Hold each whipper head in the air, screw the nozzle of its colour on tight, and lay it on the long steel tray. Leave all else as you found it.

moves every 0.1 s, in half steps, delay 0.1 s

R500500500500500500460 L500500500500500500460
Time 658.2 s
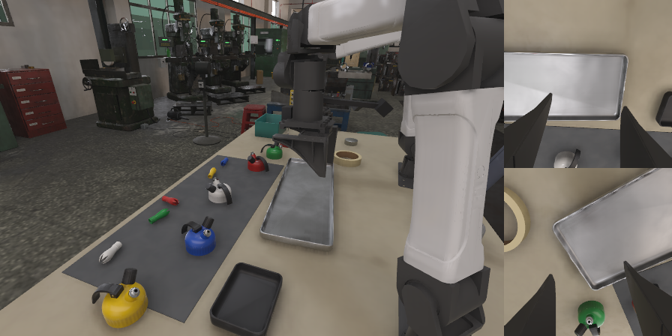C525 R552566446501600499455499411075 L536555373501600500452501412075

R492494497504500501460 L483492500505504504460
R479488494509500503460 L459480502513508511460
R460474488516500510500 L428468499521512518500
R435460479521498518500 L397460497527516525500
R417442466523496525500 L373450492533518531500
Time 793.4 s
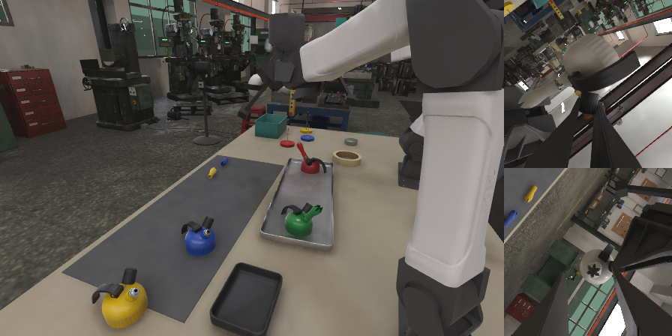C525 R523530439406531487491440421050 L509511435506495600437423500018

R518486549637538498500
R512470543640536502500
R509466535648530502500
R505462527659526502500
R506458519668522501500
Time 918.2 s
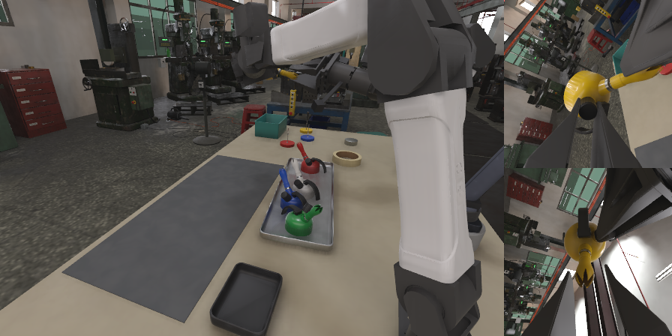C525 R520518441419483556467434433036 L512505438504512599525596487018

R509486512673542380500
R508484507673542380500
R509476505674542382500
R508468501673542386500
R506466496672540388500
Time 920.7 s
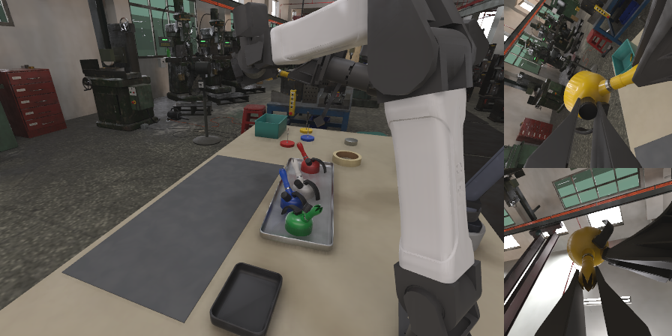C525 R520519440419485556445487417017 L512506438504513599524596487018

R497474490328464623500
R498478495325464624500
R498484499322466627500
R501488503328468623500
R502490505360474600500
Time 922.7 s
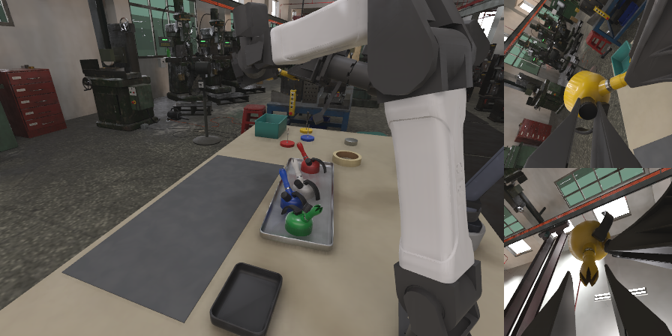C525 R520518440420484558442494419036 L513506438505513599525596487018

R508466501670538383500
R503464497669538385500
R497480490669534385500
R492496487663528389500
R494500487629522413500
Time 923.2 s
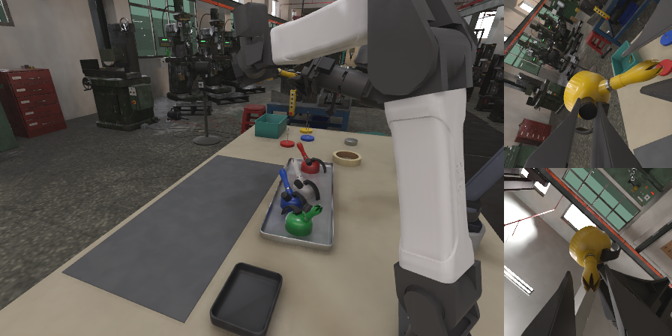C525 R520518439419484557461587469036 L513506438505513599525596487018

R497498490589514441500
hold
hold
R498502493477494515479
R496510494432484546500
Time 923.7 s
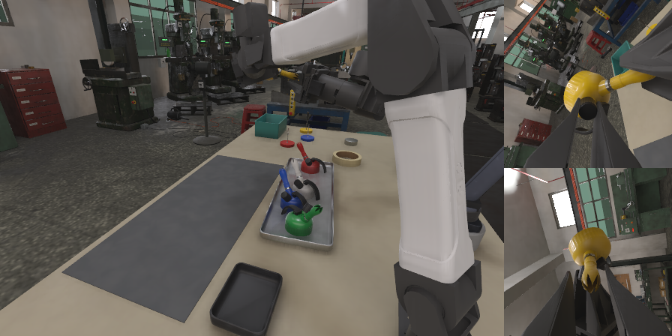C525 R519517438419484557490599513036 L513506438505513599525596487018

R496510501390478575500
R499506504359474596500
R499512502341472604496
R497522497333468608500
R495522490330466611500
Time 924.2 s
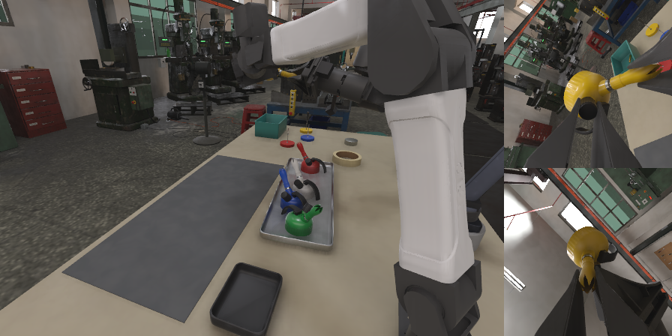C525 R520518440419484557455579459017 L513506438505513599524596486018

R494518487330464613500
R495512485329464615500
R495504485331464615500
R497490486332462618500
R500478489333462622500
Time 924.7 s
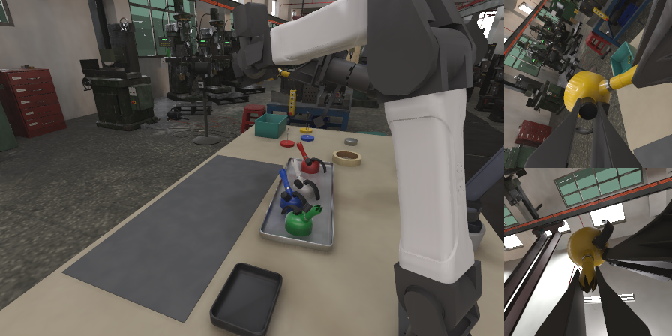C525 R520520440420484557445484418017 L513506438506513599524596486018

R498478493330462624500
R498482495329462627500
R498488499324464628500
R501494504330466624500
R502496505362472599500
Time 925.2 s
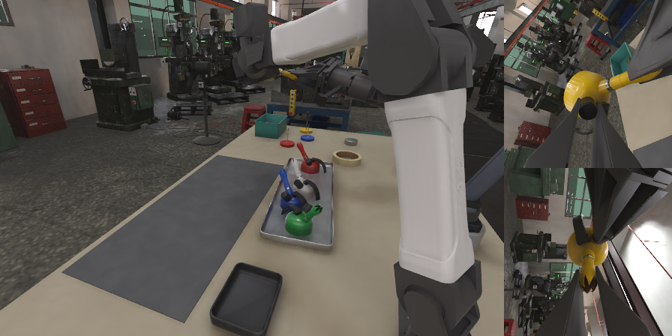C525 R519520439420484558494407465017 L514506438506513599524596486018

hold
hold
hold
R506522502514506484519
R504542499556516450500
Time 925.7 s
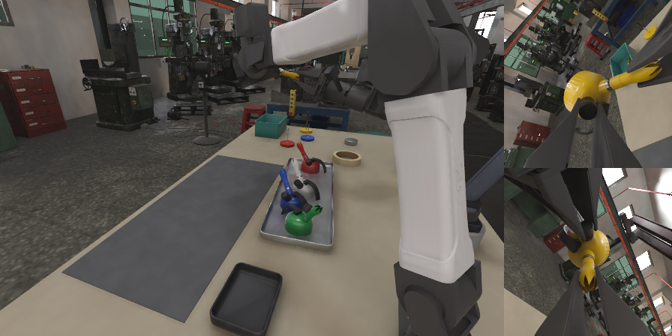C525 R519520439419484557527404511018 L514506438506513599525596486018

R508532503593524425500
R512512509620530409500
R517486512635532402500
R514478514644532395500
R512482515650532390500
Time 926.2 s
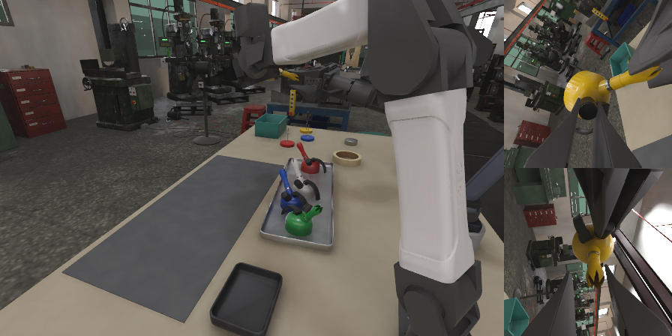C525 R520522439421485559492406466036 L514506438506513599525596486018

R511492517652534385500
R514492516652536385500
R513482511651536389500
R512482509651536389500
R512478507650536390500
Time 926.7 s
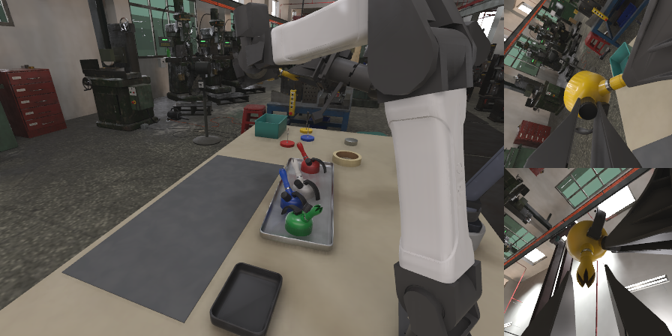C525 R521518440421483559446473420036 L514506438506513599525596486018

R511472504649536392500
R509468503649536394500
R506468500649536394500
R504470495651536395500
R498486489654532392500
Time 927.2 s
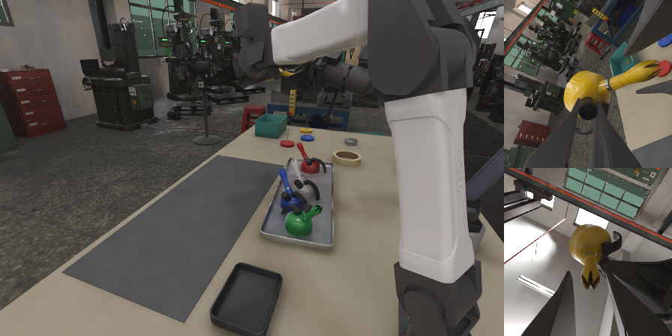C525 R521518439421484559447566447036 L514506438506513599525596486018

R495502485651528393500
R495504485622520414500
R500502489585514441500
hold
hold
